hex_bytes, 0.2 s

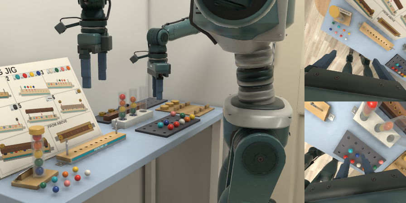R 20 305 1409, 0 100 0, -28 0 96, 35. L -150 181 1029, 0 100 0, 20 0 98, 110. Base. Camera 431, 0 23 97, 100 0 0

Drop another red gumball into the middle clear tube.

7116729427FA80A88CADC800800800800800800000800800800
